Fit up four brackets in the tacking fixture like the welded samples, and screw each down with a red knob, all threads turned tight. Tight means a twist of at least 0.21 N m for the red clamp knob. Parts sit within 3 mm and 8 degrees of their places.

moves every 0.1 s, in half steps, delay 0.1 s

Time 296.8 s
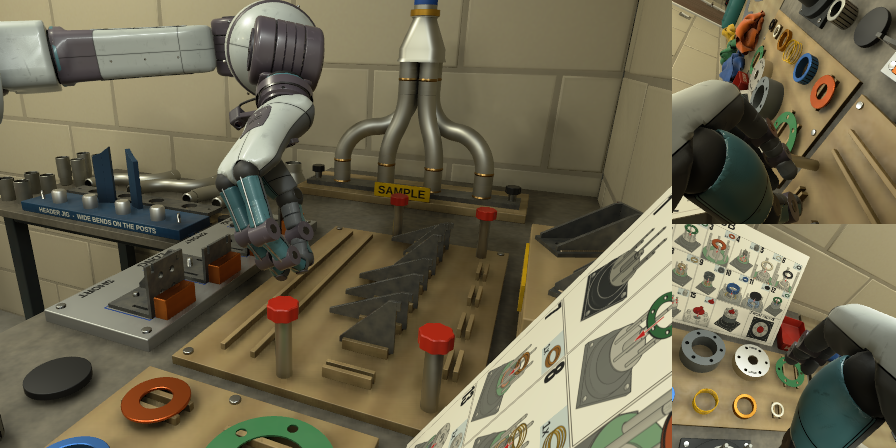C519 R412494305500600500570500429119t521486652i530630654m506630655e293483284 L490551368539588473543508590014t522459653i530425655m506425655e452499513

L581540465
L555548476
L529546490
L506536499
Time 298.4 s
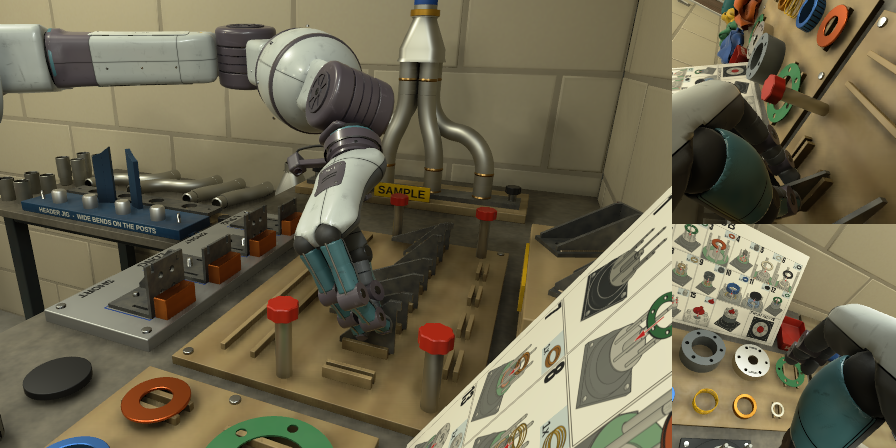C519 R412494305500600500570500429119t521486652i530630654m506630655e293483284 L507563360540587472543509590001t522455654i530433655m506434656e456503500

Lt503476490i499513493m500507495
L500496500
L500484500i500514494m501508496
L500470500
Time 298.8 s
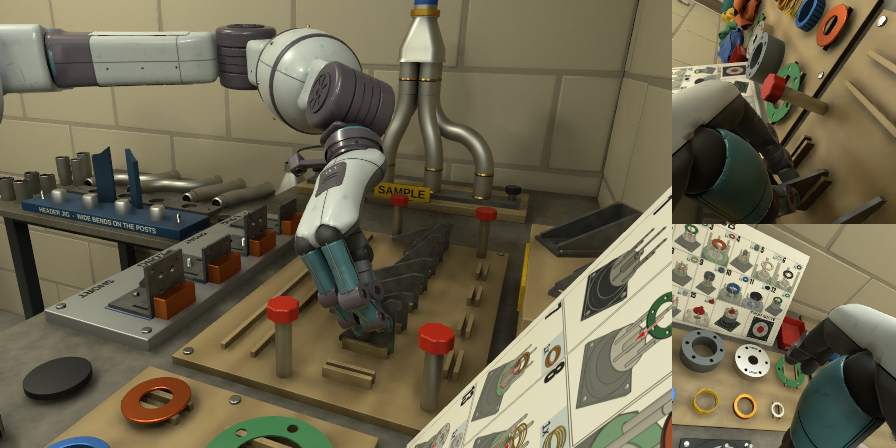C519 R412494305500600500570500429119t521486652i530630654m506630655e293483284 L508563360540588473543509590000t522452652i530433654m505433654e456503500

L500458500t502479492
L500458500
L500470500
hold
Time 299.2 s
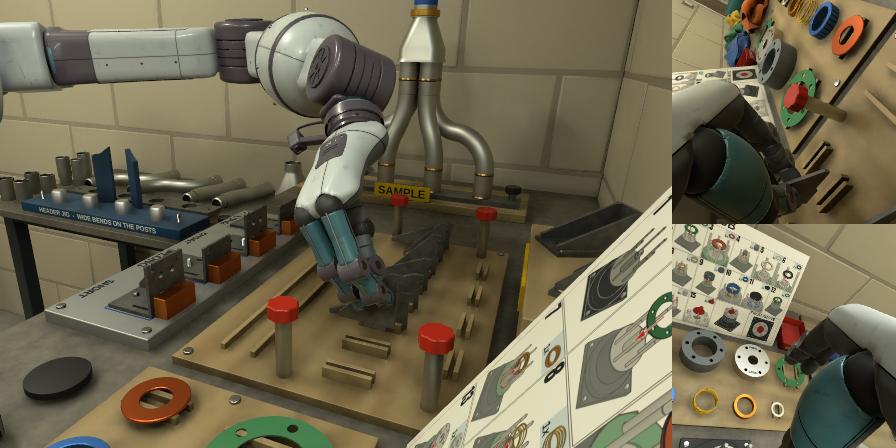C519 R412494305500600500570500429119t521486652i530630654m506630655e293483284 L508555360540587472543509590000t522452652i531434654m506433654e456501500

hold
hold
L474492507
L446482514
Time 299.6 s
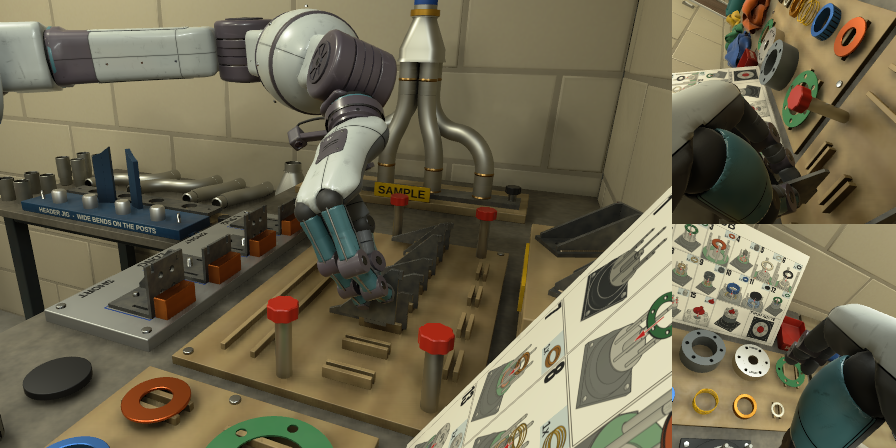C519 R412494305500600500570500429119t521486652i530630654m506630655e293483284 L507555360540588473543509590000t522452652i531434654m506433654e456500500

L419472524e486490551
L401472530e483494557
L392474530e480492556
L391474529e482492551
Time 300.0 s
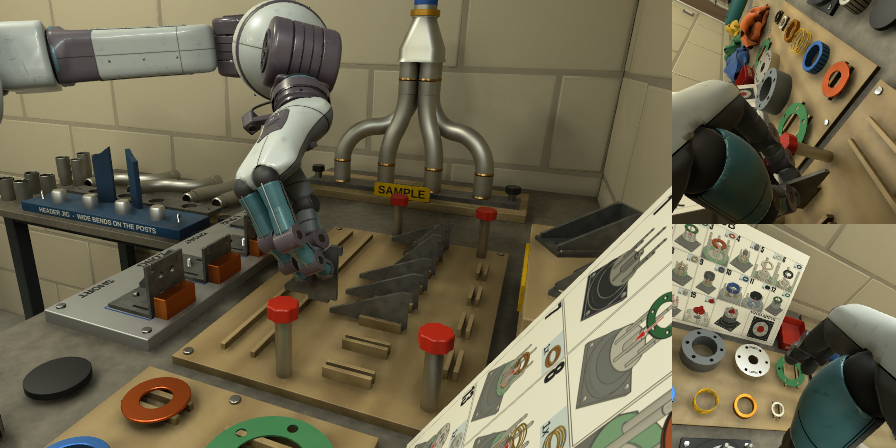C519 R412494305500600500570500429119t521486652i530630654m506630655e293483284 L490550365540587472543508590000t522452652i531434654m506433654e453499509

L393476528
L393474528
L391476529
L391474529
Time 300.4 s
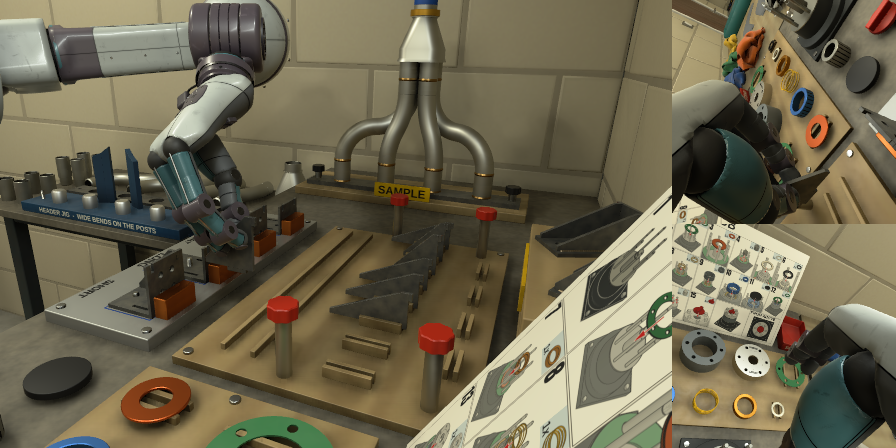C519 R412494305500600500570500429119t521486652i530630654m506630655e293483284 L468545371540587472543509590000t522452652i531434654m506433654e449497520

L394476529e485502530
L396482528503500501500
L405508525
L421538520500500500500
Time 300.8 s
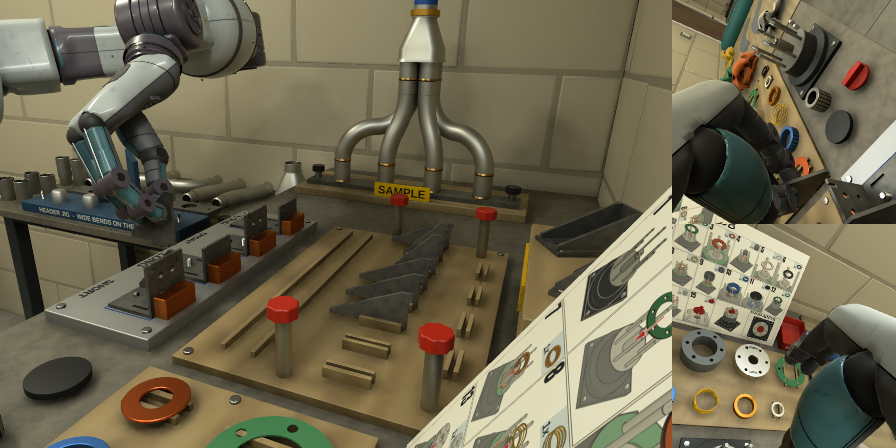C519 R412494305500600500570500429119t521486652i530630654m506630655e293483284 L446541377541587473543508590000t522452652i531434654m506433654e446497526

L455566511
L487576501
L507570496
L511550495e505516492
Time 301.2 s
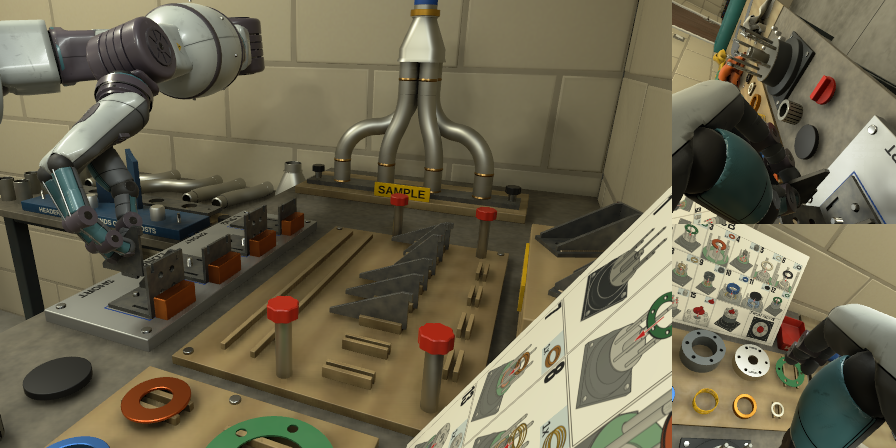C519 R412494305500600500570500429119t521486652i530630654m506630655e293483284 L438554378541587473543508590000t522452652i531434654m506433654e445499528

L508526498e502512496
Le500506500
hold
hold
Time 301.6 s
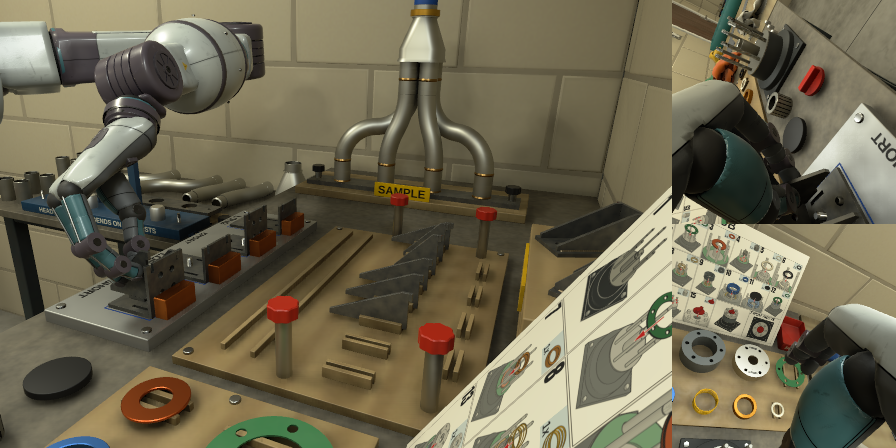C519 R412494305500600500570500429119t521486652i530630654m506630655e293483284 L440559378540587473543508590000t522452652i531434654m506433654e446501527

L502502499
L503506498502500499500
L504510500
L502508499
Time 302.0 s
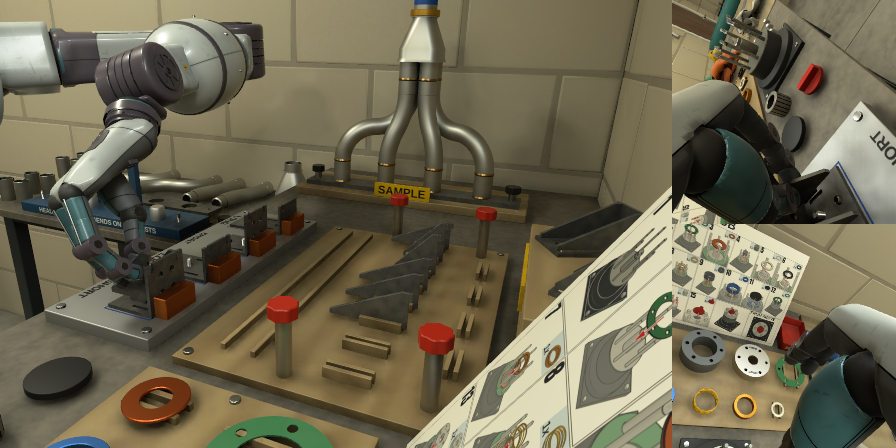C519 R412494305500600500570500429119t521486652i530630654m506630655e293483284 L440559378541587473543507590000t522452652i531434654m506433654e446501527

L499506498
L497502495
hold
L500502500t503478492i498514494m500509496
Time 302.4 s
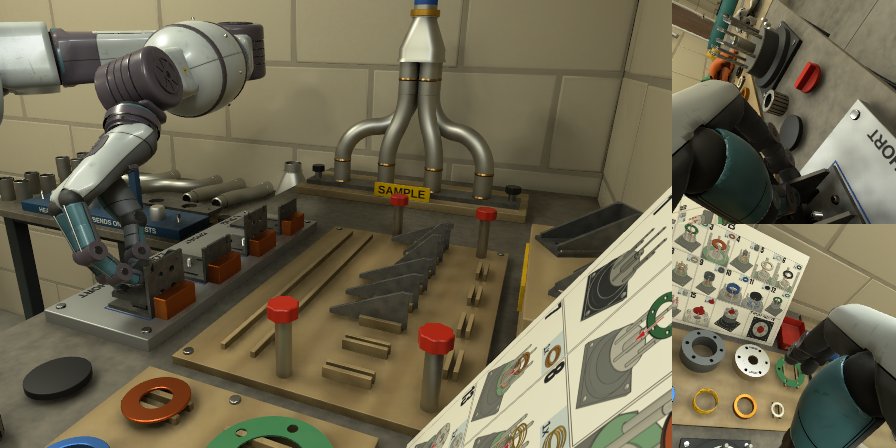C519 R412494305500600500570500429119t521486652i530630654m506630655e293483284 L440561377541587473543507590000t522452652i531434654m506433654e446501526

hold
L502504503
hold
L503504501
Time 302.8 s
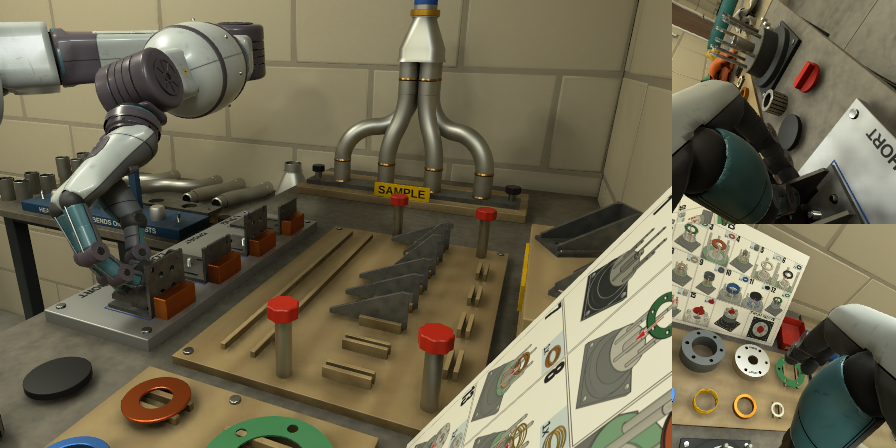C519 R412494305500600500570500429119t521486652i530630654m506630655e293483284 L440561378541587473543507590000t522452652i530433654m505433654e446501526

L499502498
L499504498
L499504498
L500506500
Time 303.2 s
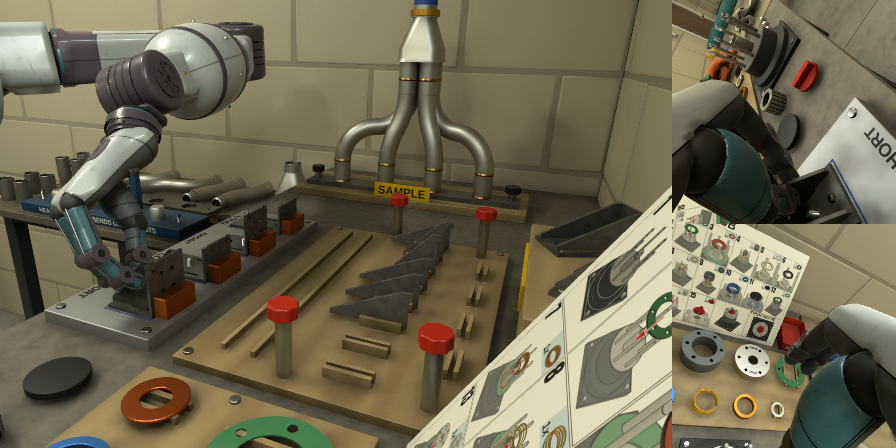C519 R412494305500600500570500429119t521486652i530630654m506630655e293483284 L440562377541587473543507590000t522452653i530433654m505434654e447501526

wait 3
L500502500t501489496i500507497m501504498
Lt501500500i500501500m500501500
Lt500501500i500499500m500499500
hold
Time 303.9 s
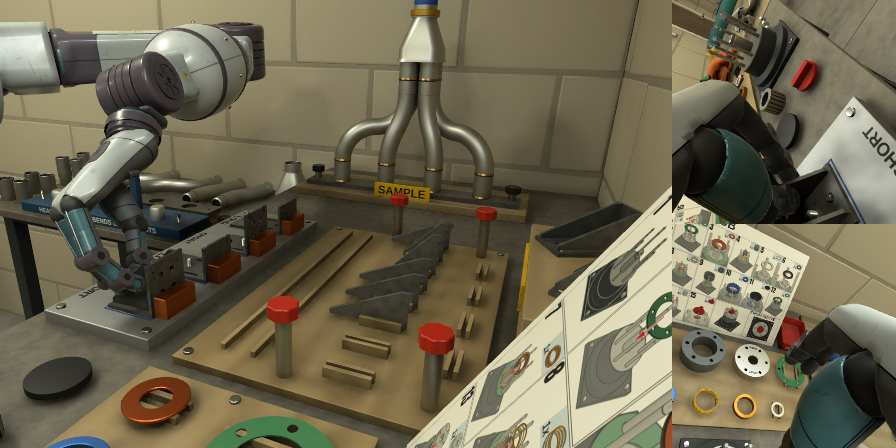C519 R412494305500600500570500429119t521486652i530630654m506630655e293483284 L440562377541587473543507590001t522454653i530432654m505433655e447501526

Lt500500499i500499500m500499500
Lt500501500i500499500m500499500
Lt500505500i500495500m500494500
Lt500506501i500494500m500493500
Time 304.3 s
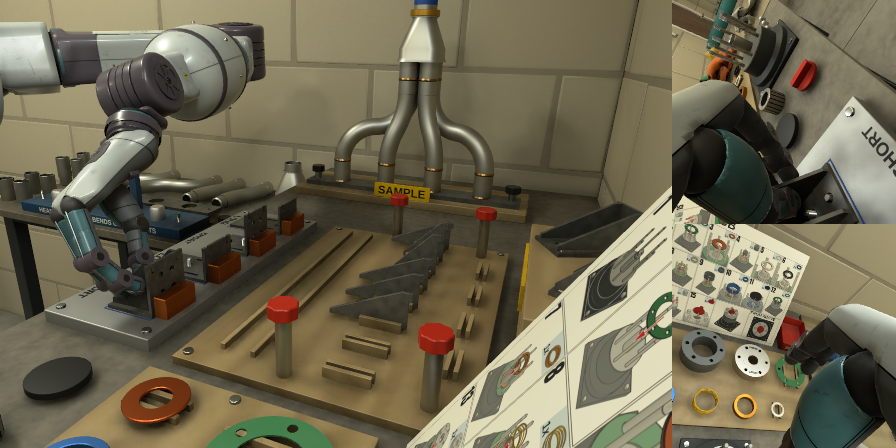C519 R412494305500600500570500429119t521486652i530630654m506630655e293483284 L440563378541587473543507590005t521456653i530430654m505430655e447501526

hold
Lt500501500
L500484500
L500456500
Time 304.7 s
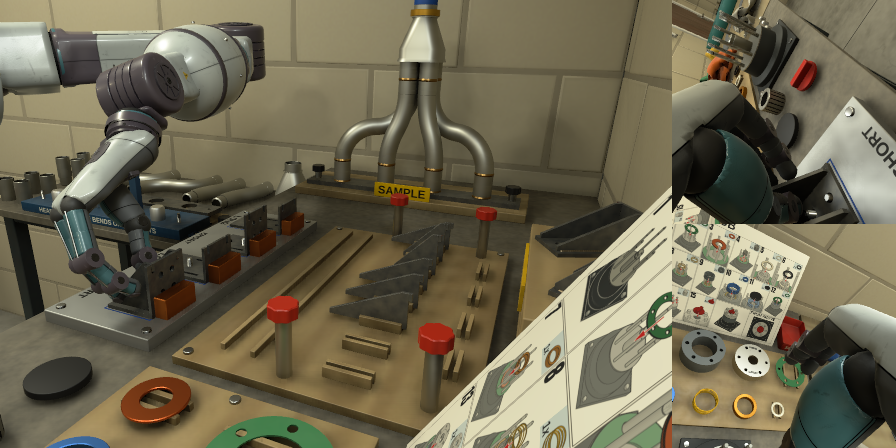C519 R412494305500600500570500429119t521486652i530630654m506630655e293483284 L440562378541587473543507590014t521460653i530425654m505425655e447501526

L512430500
L529416498e497484502
L558428495
L585458493
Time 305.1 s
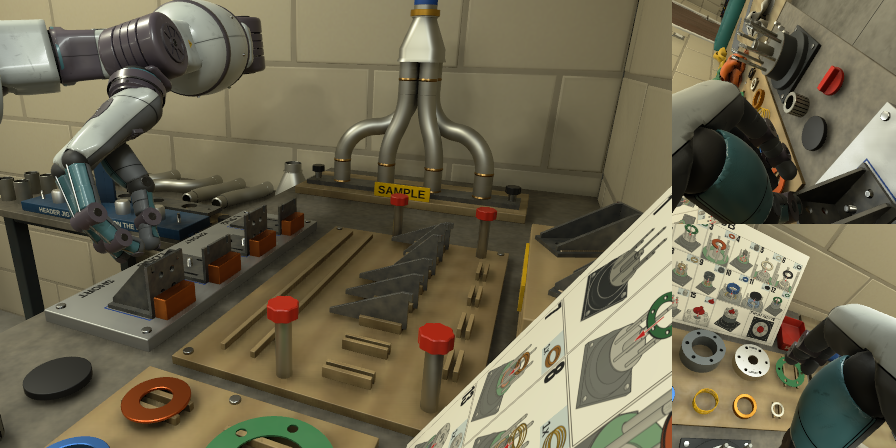C519 R412494305500600500570500429119t521486652i530630654m506630655e293483284 L444548377541587473543507590014t521459653i530425654m505425655e446498527

L607490491
L616510490
L619520491
L617524492500500500500e513512476
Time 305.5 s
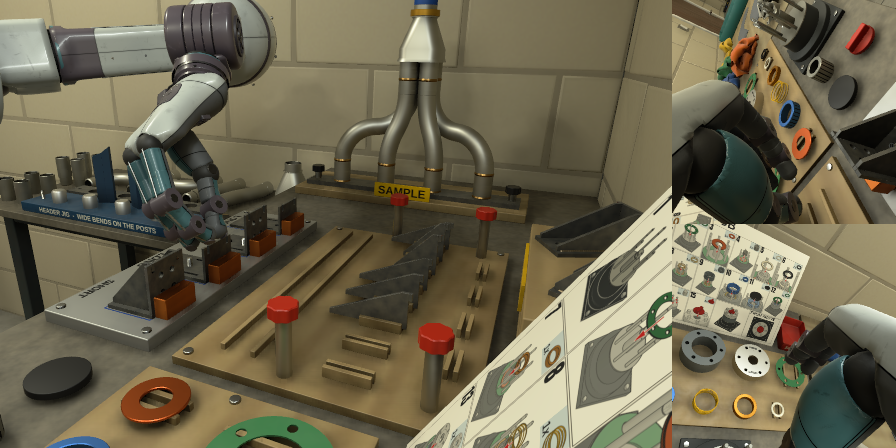C519 R412494305500600500570500429119t521486652i530630654m506630655e293483284 L466546376540587473543507590014t521459653i530425654m505425655e447497525

L617526492
L617526492
L616524490
L616524490
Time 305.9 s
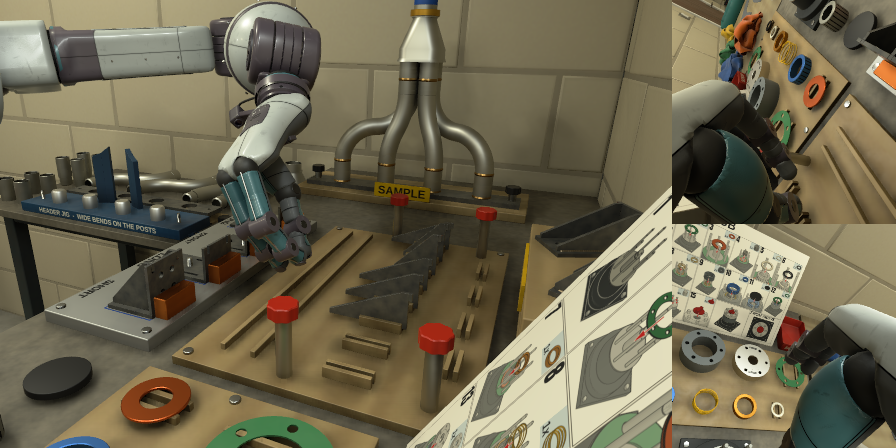C519 R412494305500600500570500429119t521486652i530630654m506630655e293483284 L490551374540588473543508590014t521459653i530425654m505425655e449499519

L607530491
L595540494497498499500
L565546496
L531546497
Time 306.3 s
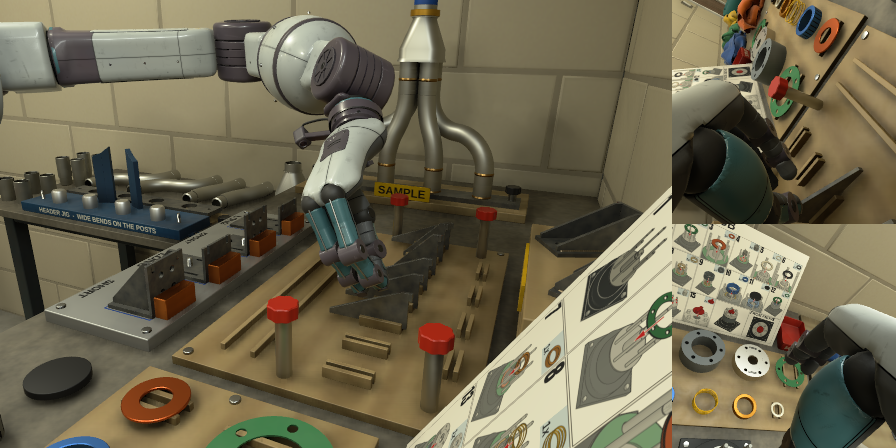C519 R412494305500600500570500429119t521486652i530630654m506630655e293483284 L510558372539588473543509590014t521459653i530425654m505425655e453501510

L506534499501500497500
L498518501
hold
hold
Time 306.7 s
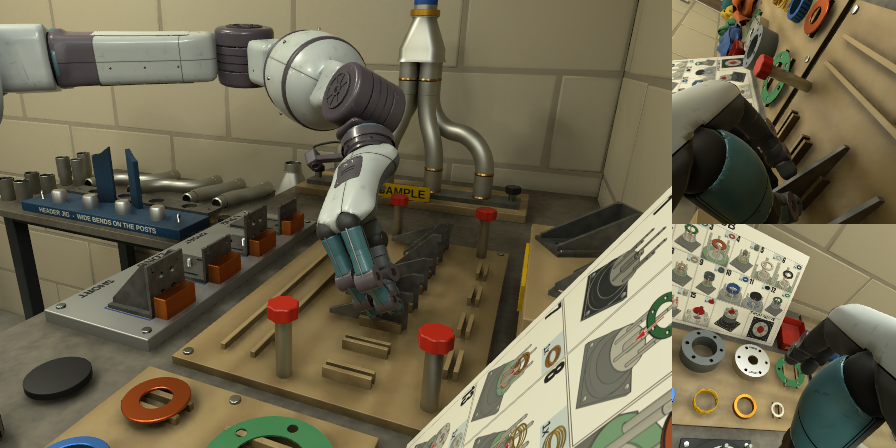C519 R412494305500600500570500429119t521486652i530630654m506630655e293483284 L513564372540587473543508590014t521459653i530425654m505425655e454503508

hold
Lt500497500i500503500m500504500
L500498500498500501500t500496500i500504500m500506500
Lt500496500i500504500
Lt500496500i500505500m500506499
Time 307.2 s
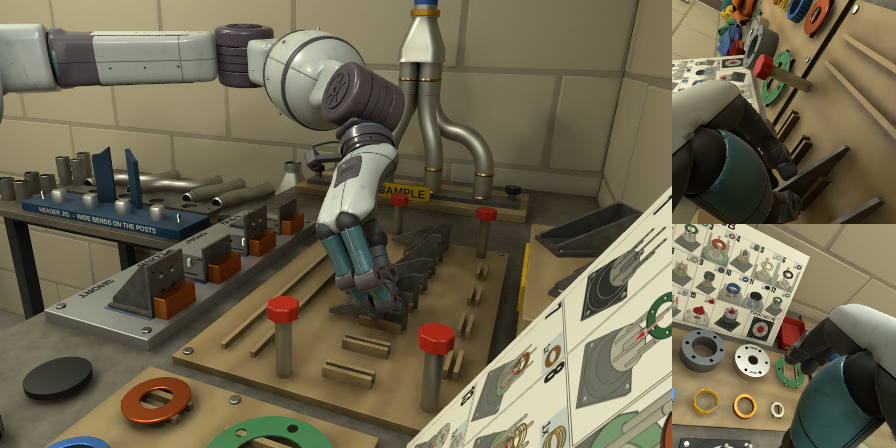C519 R412494305500600500570500429119t521486652i530630654m506630655e293483284 L513564372540587473543508590009t521457653i530427654m505428655e454503508

Lt500497500i500504500m500506499
Lt500496500i500505500
Lt500499500i500501500m501500500
Lt501491497i500505498m501502499
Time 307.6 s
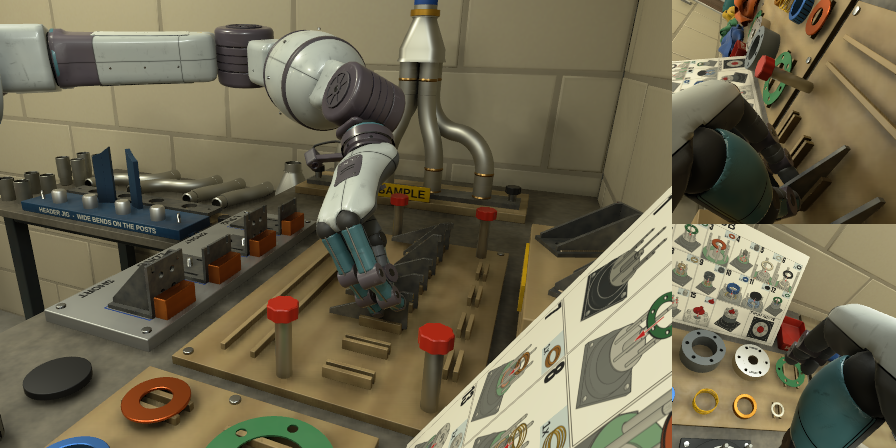C519 R412494305500600500570500429119t521486652i530630654m506630655e293483284 L513564372540587472543509590001t521455653i530432655m505433655e454503508

L500502500t502482493i500510495m501505497
L500500500t503476491i499514494m500508496
L500486500t502478491
L500470500t502478491i499514494m501509496e499500503
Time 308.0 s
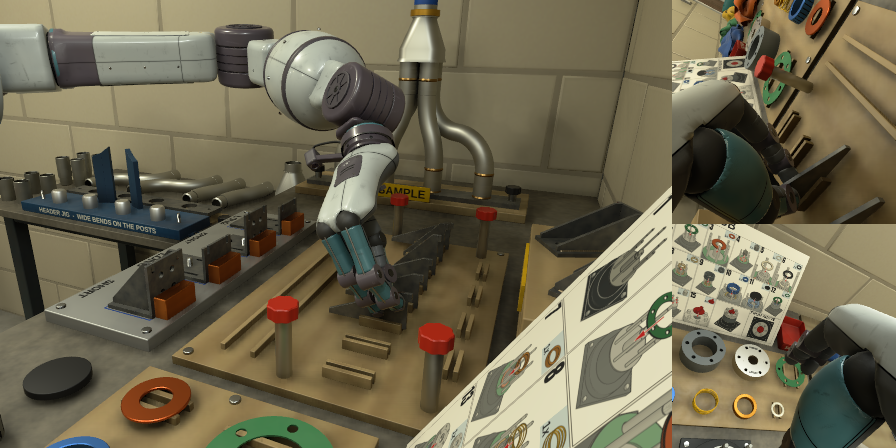C519 R412494305500600500570500429119t521486652i530630654m506630655e293483284 L513564372540587472543509590000t522452653i530434654m506433654e454503508

L500456500
L498458501m501509496
L500470500
L500490500
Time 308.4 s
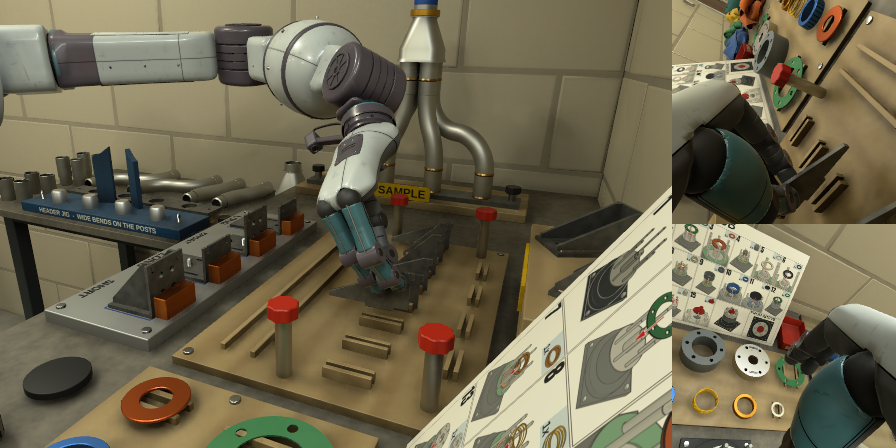C519 R412494305500600500570500429119t521486652i530630654m506630655e293483284 L513557372540587472543509590000t521452652i529433654m506433654e453502509

hold
hold
hold
hold
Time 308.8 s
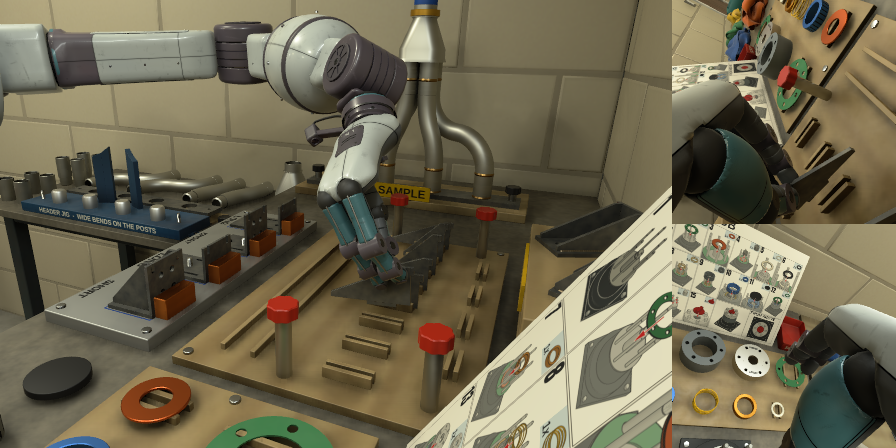C519 R412494305500600500570500429119t521486652i530630654m506630655e293483284 L513555372540587472543509590000t521452652i529433654m506433654e453502509

L483484510
L464472522
L440472539
L419482552
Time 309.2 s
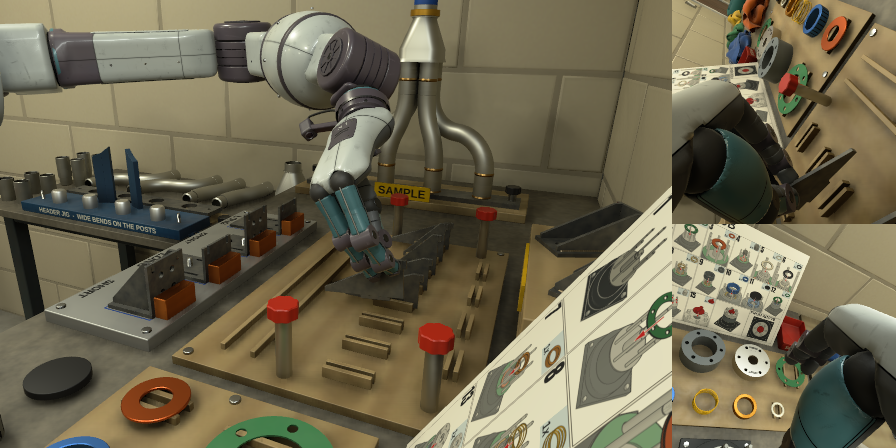C519 R413494304500600500570500429119t521486652i530630654m506630655e293483284 L510553374540587472543509590000t521452652i529433654m506433654e452501512

L408488561
L408488561
L408490561
L407490559
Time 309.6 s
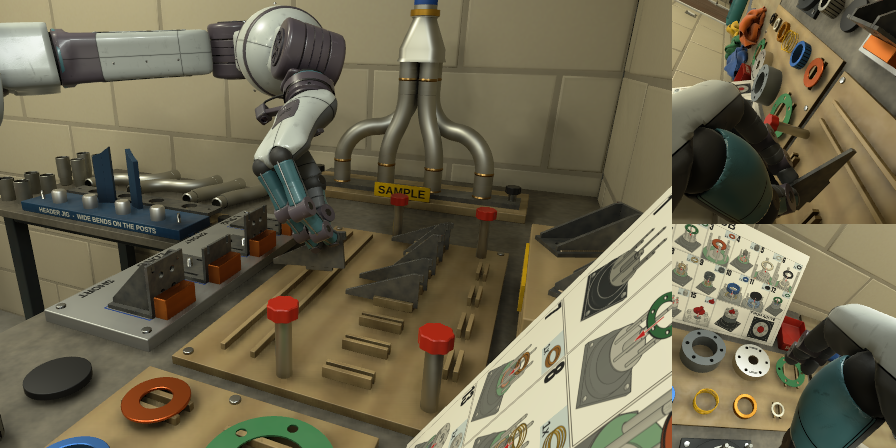C519 R412494305500600500570500429119t521486652i530630654m506630655e293483284 L492550385541587472543509590000t521452652i529433654m506433654e445501528

L407490559
L407488559
L408488561
L408490561
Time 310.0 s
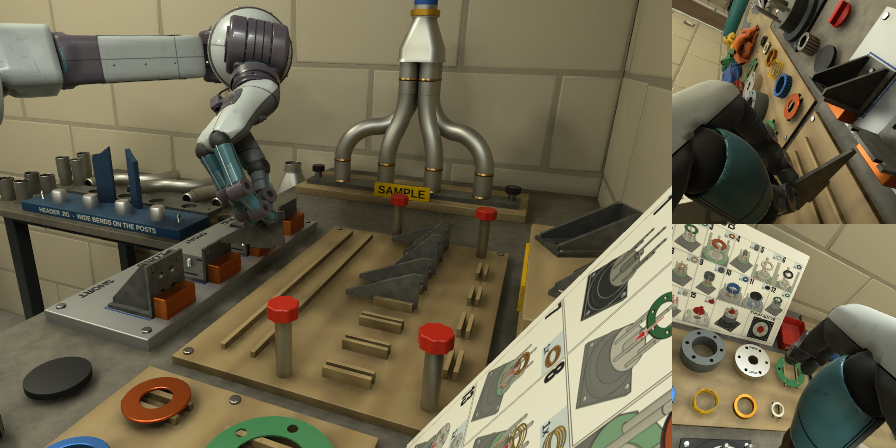C519 R412494305500600500570500429119t521486652i530630654m506630655e293483284 L473547397541587472543509590000t521452652i529433654m506433654e436504543

L410494560
L416504554502502503500e452522555
L446532535e468512536
L481558514e484504517
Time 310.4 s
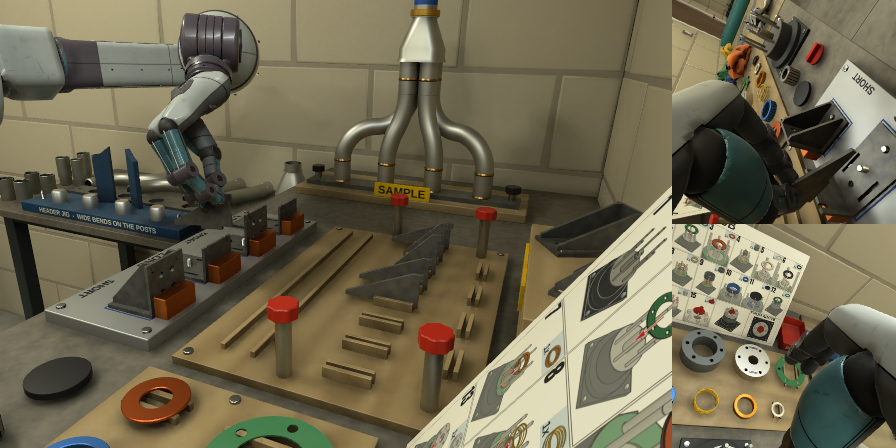C519 R412494305500600500570500429119t521486652i530630654m506630655e293483284 L455546409540587472543509590000t521452652i529433654m506433654e425510557

L503566501
L511548495
L508524498
hold
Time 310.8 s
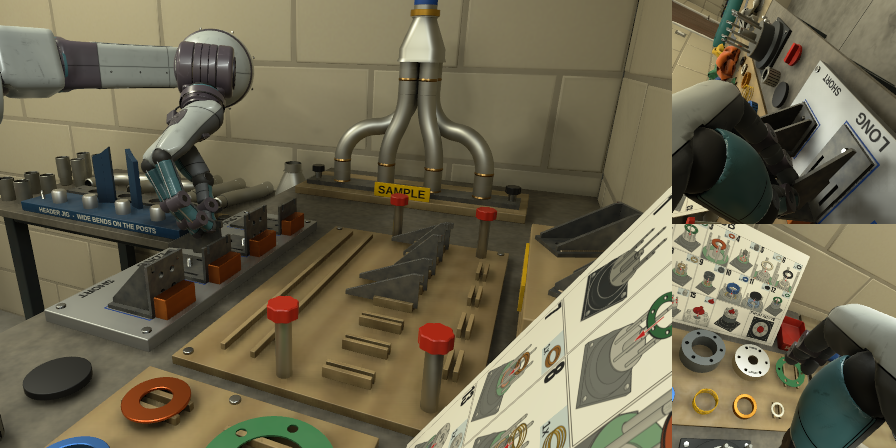C519 R413494305500600500570500429119t521486652i530630654m506630655e293483284 L453557411539588472543509590000t521452652i529433654m506433654e423511558

L498498501
hold
hold
L504500500503500505500
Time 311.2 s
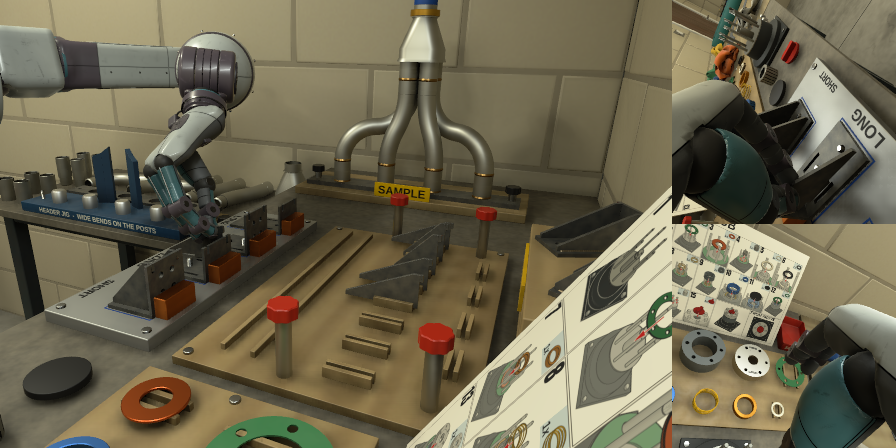C519 R412494305500600500570500429119t521486652i530630654m506630655e293483284 L454558411539588472543509590000t521452652i529433654m506433654e424511558

L507498500503500510500
L504500500
L502504499
L499506498
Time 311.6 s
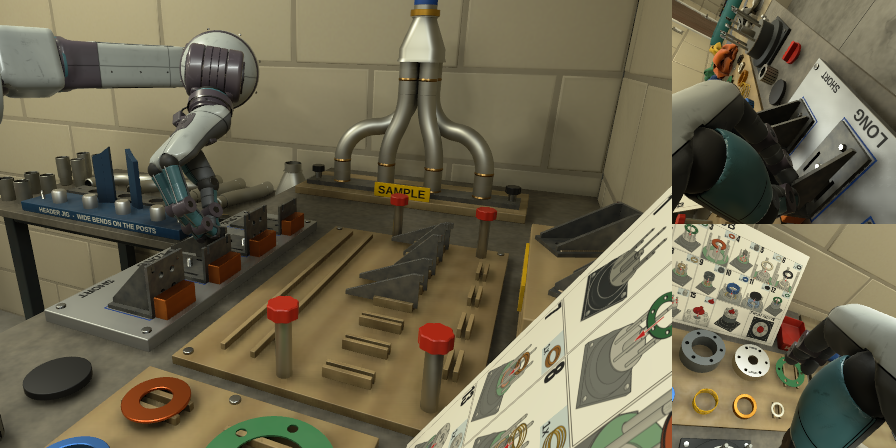C519 R412494305500600500570500429119t521486652i530630654m506630655e293483284 L454558411535590474543509590000t521452652i529433654m506433654e425510557

L498504497
hold
L502502499
L503502501t502479492m500509495
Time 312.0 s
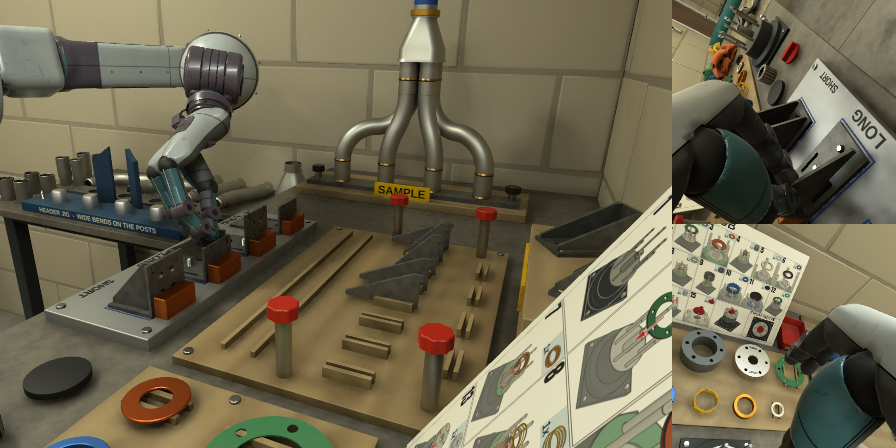C519 R412494305500600500570500429119t521486652i530630654m506630655e293483284 L454559410536590474543509590000t521452652i529433654m506434654e425510557

L502504503
hold
L503504501
L501504497
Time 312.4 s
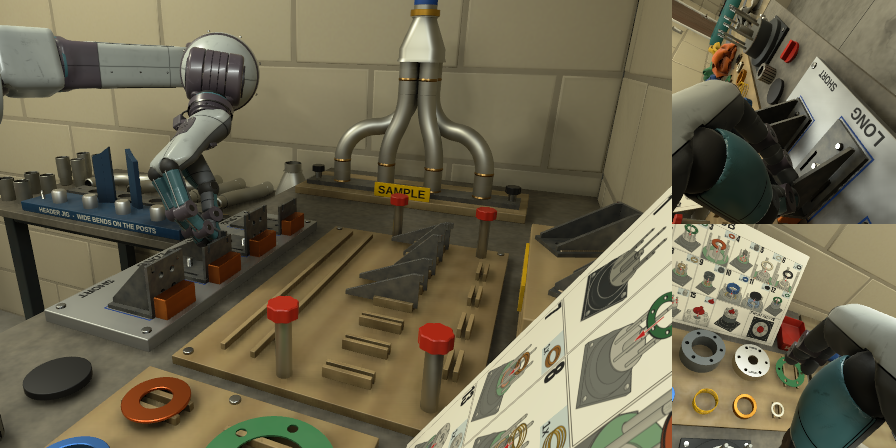C519 R412494305500600500570500429119t521486652i530630654m506630655e293483284 L454560410536590474543509590000t521452652i529433654m505434654e425510557

L499506498
L500508500
L501510502
hold
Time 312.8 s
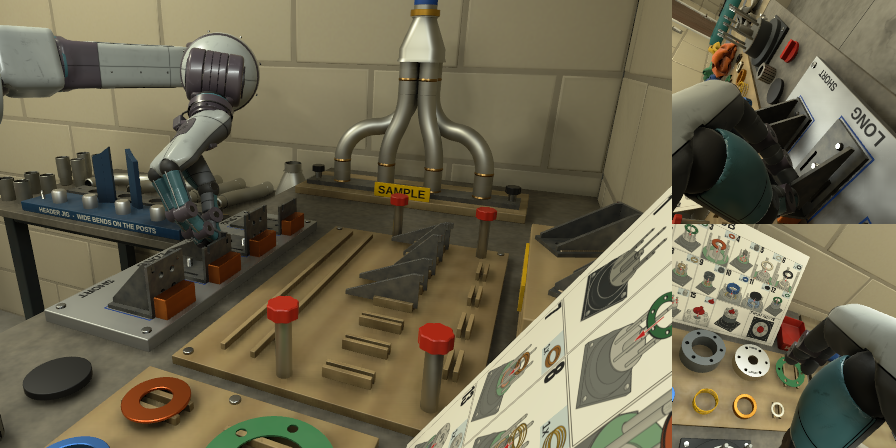C519 R412494305500600500570500429119t521486652i530630654m506630655e293483284 L455560410536590474543509590000t521452652i529433654m505434654e425510557

hold
L500510500
hold
L500508500
L500502500
L502498499
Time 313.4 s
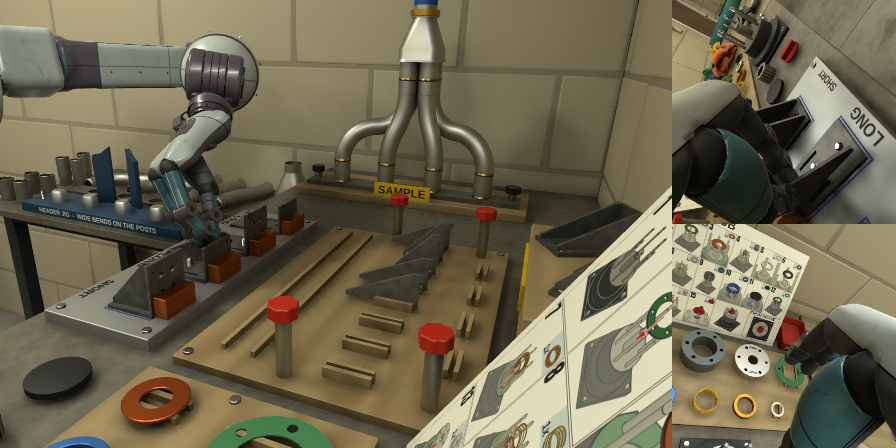C519 R412494305500600500570500429119t521486652i530630654m506630655e293483284 L454560410536590474543509590000t521452652i528433654m505434654e425510557

L502496499502502496500
L502498499502504492500
L500500500
L500504500501500497500
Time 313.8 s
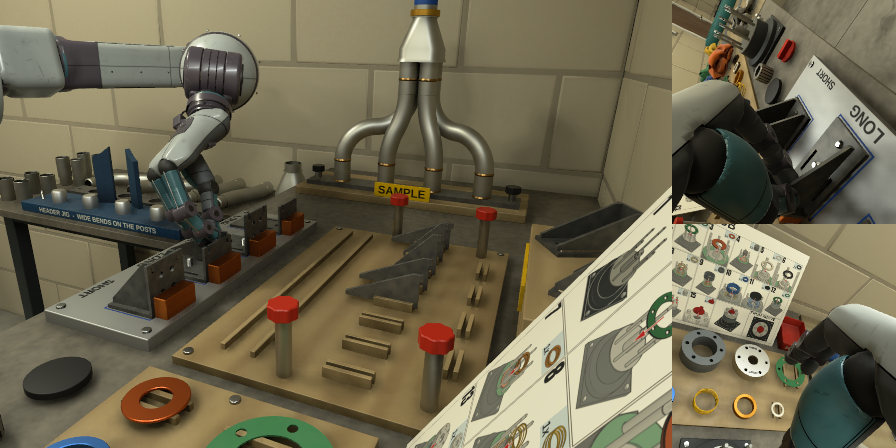C519 R412494305500600500570500429119t521486652i530630654m506630655e293483284 L455560410538589474545507589000t521452652i529433654m505434654e425510556

hold
L501504497
L499508498
L500512500
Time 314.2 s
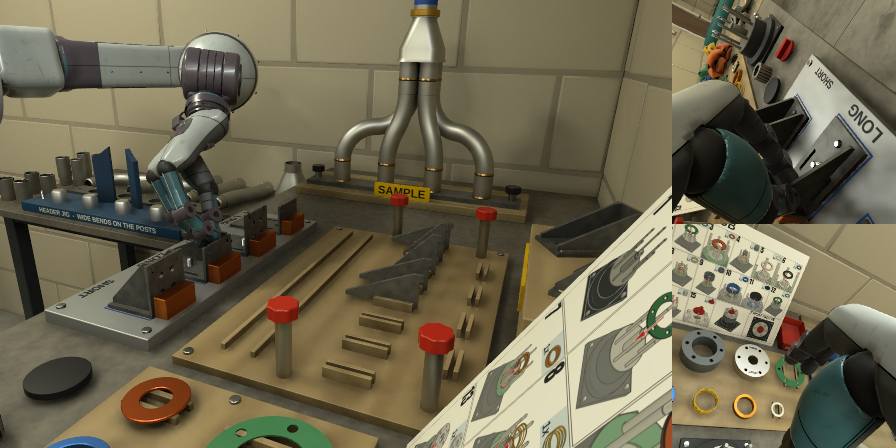C519 R412494305500600500570500429119t521486652i530630654m506630655e293483284 L454560410538589474544507589000t521452652i529433654m505434654e425510556

hold
hold
hold
L502502499
L502494499
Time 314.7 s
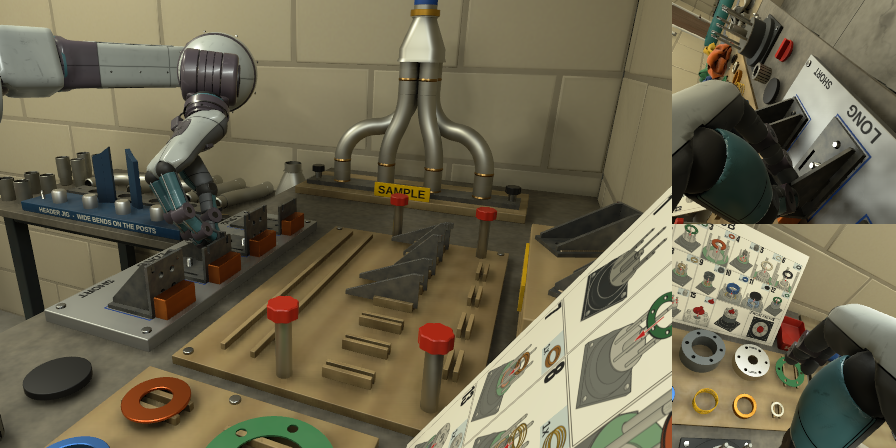C519 R412494305500600500570500429119t521486652i530630654m506630655e293483284 L454560410539589474545507589000t521452652i529433654m505434654e425510556

L502486499
L499480498
L497482499
L498490501499498503500
